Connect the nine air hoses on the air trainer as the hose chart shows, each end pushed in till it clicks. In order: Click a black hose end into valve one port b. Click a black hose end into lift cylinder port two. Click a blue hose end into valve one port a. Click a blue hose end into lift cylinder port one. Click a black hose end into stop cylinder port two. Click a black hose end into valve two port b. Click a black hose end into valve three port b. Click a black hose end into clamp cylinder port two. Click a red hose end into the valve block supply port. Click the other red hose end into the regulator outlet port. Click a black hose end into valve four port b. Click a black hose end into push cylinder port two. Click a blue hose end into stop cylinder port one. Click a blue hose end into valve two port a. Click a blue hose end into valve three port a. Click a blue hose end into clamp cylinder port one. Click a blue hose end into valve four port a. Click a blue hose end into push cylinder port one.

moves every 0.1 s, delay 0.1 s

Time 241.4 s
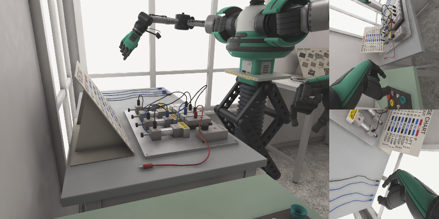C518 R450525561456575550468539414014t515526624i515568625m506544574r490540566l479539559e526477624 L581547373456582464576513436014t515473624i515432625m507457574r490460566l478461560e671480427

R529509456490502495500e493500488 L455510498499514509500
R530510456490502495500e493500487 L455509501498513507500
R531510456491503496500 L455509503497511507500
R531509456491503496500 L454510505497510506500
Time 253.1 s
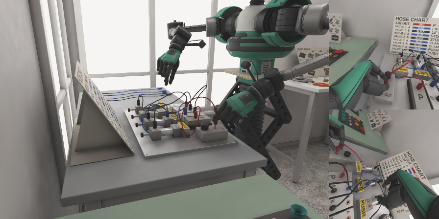C518 R504543481485599500458494409014t515526624i515568625m506544574r490540566l479539559e515490588 L548565437451577541567503574001t515464625i515440627m507455564r490457557l478458551e660488418

L500500500501500500500
hold
hold
hold
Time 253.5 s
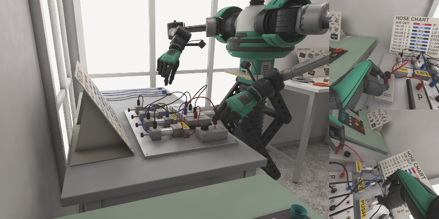C518 R504543481485599500458494409014t515526624i515568625m506544574r490540566l479539559e515490588 L548566437451576542567502574001t515464625i515440627m507455564r490457557l478458551e659487418

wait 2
L500501500
L500503500e496498497
L500503501e495496496
L501502501e496497497
L500501500
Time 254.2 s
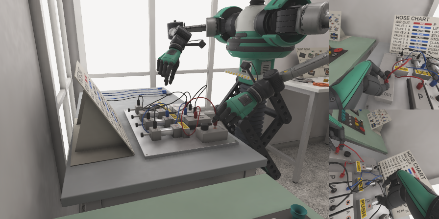C518 R504543481485599500458494409014t515526624i515568625m506544574r490540566l479539559e515490588 L548567437451576542567502574001t515464625i515440627m507455564r490457557l478458551e658486417

L500502500
hold
hold
Lt501488496i502513496m500500499
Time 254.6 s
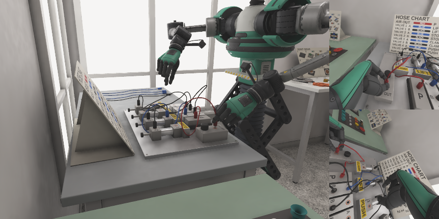C518 R504543481485599500458494409014t515526624i515568625m506544574r490540566l479539559e515490588 L548567437451576542567502574001t515464625i515440627m507455564r490457557l478458551e657486417

Lt501486495i502515495r500500499
Lt502485494i503516494
Lt501483494i503518494
Lt501485495i503516495
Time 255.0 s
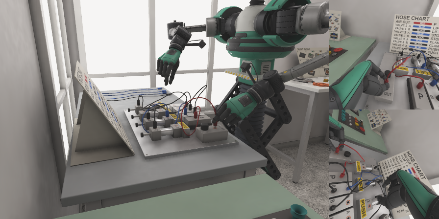C518 R504543481485599500458494409014t515526624i515568625m506544574r490540566l479539559e515490588 L548567437451576542567502574001t515464624i516440626m507455563r490457556l478458551e657486417

Lt500490497i501510497
Lt501489497i502513496
L500501500500500499500t501487496i502515495
Lt501483494i503518494
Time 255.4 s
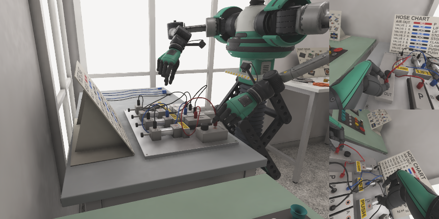C518 R504543481485599500458494409014t515526624i515568625m506544574r490540566l479539559e515490588 L548567437451576542567502574001t515464624i515440627m507455563r490457556l478458551e657486416

L500502500t502480492i504521492
Lt502478491i504523491
L500502500t502476490i504526489
L500502500t502474489i504529487
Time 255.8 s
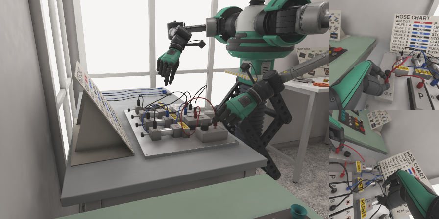C518 R504543481485599500458494409014t515526624i515568625m506544574r490540566l479539559e515490588 L548568437451577542567502574000t516463624i516440627m507455563r490457556l478458551e657486416

L500503500t502473488i505530486
L501503500
L501504500
L501505500
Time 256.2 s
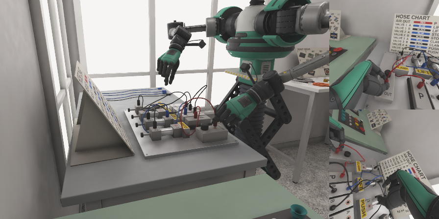C518 R504543481485599500458494409014t515526624i515568625m506544574r490540566l479539559e515490588 L548568437451577542567502574000t516463624i517441627m507455563r490457556l478458551e657487416

L500505500
hold
hold
L501505500
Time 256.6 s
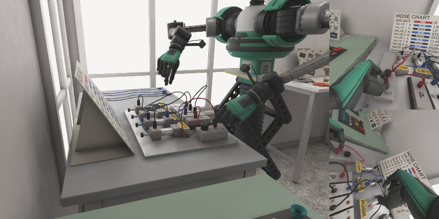C518 R504543481485599500458494409014t515526624i515568625m506544574r490540566l479539559e515490588 L548569437451576542567502574000t516463624i517441627m507455563r490457556l478458551e656487416

L501507499t503471486i505531485
L501509499i505532484
L501510500e492499495
L502510500
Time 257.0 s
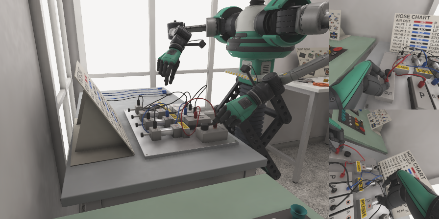C518 R505543481485599500458494409014t515526624i515568625m506544574r490540566l479539559e515490588 L548569437451576542567503574000t517462624i516440627m507455563r490457556l478458551e655487416

L502511500
L501508500
L502508500
hold
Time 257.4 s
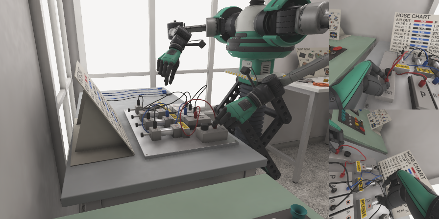C518 R504543482485599500458494409014t515526624i515568625m506544574r490540566l479539559e515490588 L549571437451576542567503574000t518462624i516440626m507455563r490457556l478458551e655487415

L502508500
hold
hold
L501505500
L501502500
